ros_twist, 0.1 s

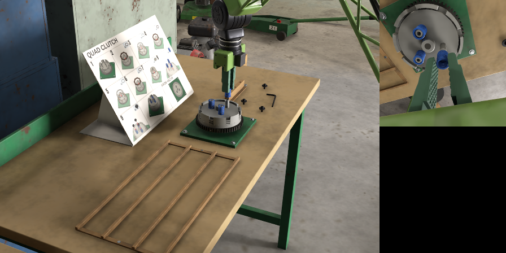R 921 -24 120, 0 0 -100, 46 -89 0, 17. Base. Camera -248 809 765, 76 -45 -47, -51 -86 1

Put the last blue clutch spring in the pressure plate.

twist: {linear: {x: 0.007, y: -0.004, z: -0.057}, angular: {x: 0.00, y: 0.00, z: 0.00}}
gripper: {position: 0.012}
cmd_vel: {linear: {x: 0.000, y: 0.000}, angular: {z: 0.00}}
